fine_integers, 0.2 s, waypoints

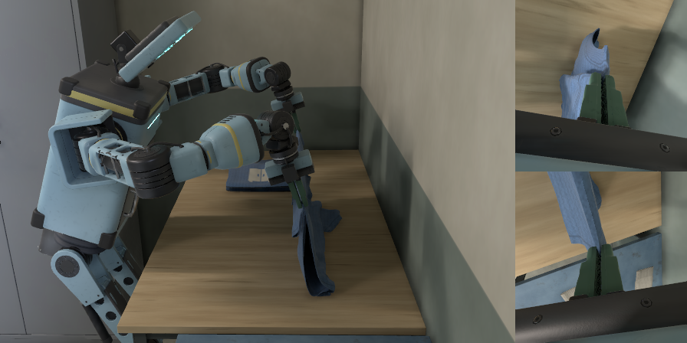R 578 -351 281, 30 1 -95, 95 -2 30, 4. L 585 300 284, 31 -1 -95, 95 -2 31, 3. Base. Camera 529 -1630 831, -4 94 -34, 100 3 -3
57830,-35076,28096,20786,20430,3354,350,58538,29958,28411,20704,20296,3230,325,0,0,0

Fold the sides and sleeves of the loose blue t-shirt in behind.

59269,-35071,30318,20474,20151,3745,135,59978,30016,30611,20400,20002,3719,167,-15,9,0
